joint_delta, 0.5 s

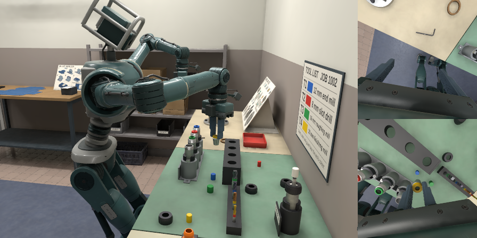R joints 104 58 -95 105 -82 94 9, 447 -278 178, 1 0 -100, 62 -79 1, 24. L joints -27 127 42 126 122 -79 54, 341 239 231, 0 0 -100, 0 -100 0, 110. Torso joints 394. Base. Camera 286 -1251 512, 2 96 -27, 100 -3 0

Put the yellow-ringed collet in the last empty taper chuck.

R522579522705537515631476 B500500500
